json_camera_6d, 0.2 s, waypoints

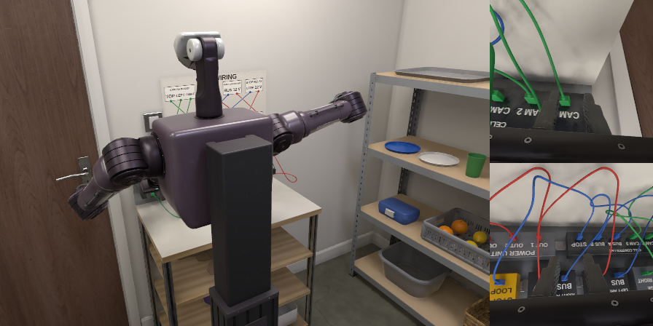R 12 14 1577, -49 39 78, -76 24 -60, 31. L -409 142 1551, -29 51 81, -88 18 -44, 31. Base. Camera 792, -2 -93 -36
{"right": {"position": [0.012, 0.014, 1.577], "rotation": [0.427, 0.886, -0.180, -0.761, 0.244, -0.602], "gripper": 0.031}, "left": {"position": [-0.409, 0.142, 1.551], "rotation": [0.369, 0.839, -0.400, -0.882, 0.181, -0.435], "gripper": 0.031}, "base": [0.000, 0.000, 0.000]}

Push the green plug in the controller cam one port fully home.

{"right": {"position": [0.012, 0.014, 1.577], "rotation": [0.426, 0.885, -0.189, -0.767, 0.242, -0.594], "gripper": 0.031}, "left": {"position": [-0.413, 0.134, 1.570], "rotation": [0.369, 0.840, -0.399, -0.883, 0.182, -0.433], "gripper": 0.031}, "base": [0.000, 0.000, 0.000]}
